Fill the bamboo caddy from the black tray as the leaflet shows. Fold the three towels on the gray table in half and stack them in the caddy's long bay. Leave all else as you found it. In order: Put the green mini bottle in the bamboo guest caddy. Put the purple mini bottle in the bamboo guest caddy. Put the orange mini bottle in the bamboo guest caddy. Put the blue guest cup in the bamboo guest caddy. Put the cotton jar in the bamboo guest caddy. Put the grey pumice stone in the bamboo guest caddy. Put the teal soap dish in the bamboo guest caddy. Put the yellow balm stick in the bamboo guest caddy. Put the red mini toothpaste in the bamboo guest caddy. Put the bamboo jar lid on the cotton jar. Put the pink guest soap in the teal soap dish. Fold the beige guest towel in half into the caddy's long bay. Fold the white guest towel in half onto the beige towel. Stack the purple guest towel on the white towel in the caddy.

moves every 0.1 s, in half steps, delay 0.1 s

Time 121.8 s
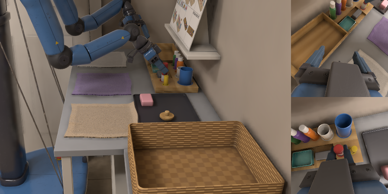C525 R531639618567574506509500400026e424612575 L501628705541574447420500439094e418610689

R498516501
R500516500
R499514498
hold
hold
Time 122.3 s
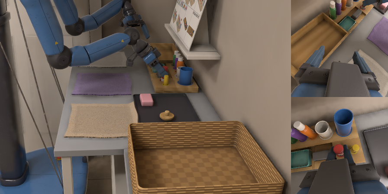C525 R531643618567574506509500400026e423612575 L501628705541574447420500439094e418610689

R500500500
hold
hold
R500500500501500502512
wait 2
R500500500
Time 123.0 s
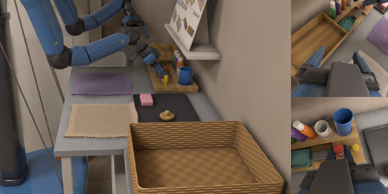C525 R531644618567574506509500400038e423612575 L501628705541574447420500439094e418610689

hold
hold
R483486498
R462472495
R442464480499500498500
R437458461499500496500
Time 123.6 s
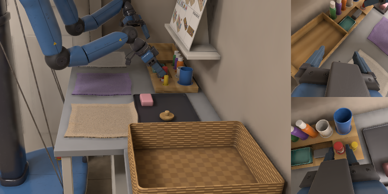C525 R525640617567574506509500400038e417613572 L501628705541574447420500439094e418610689

R454472434499500493500
R477492410501500492500
R493502400502500490500
R496502397501500489500
R496502397498500488500
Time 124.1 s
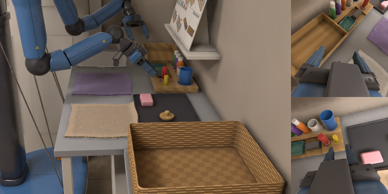C525 R517635595572569507509500400038e401615562 L501628705541574447420500439094e418610689

R497502399498500488500
R503504399501500489500
R507508398501500489497
R508510400501502489500
R510508399501502489496
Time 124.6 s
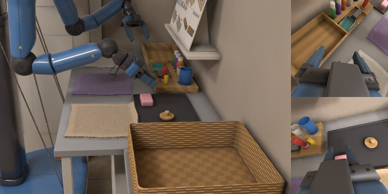C525 R517637567579561508510500400038e392615563 L501628705541574447420500439094e418610689

R511510400500500490500
R514512403500500490500
R518520421499502493500
R523526443499502496500
R523526465
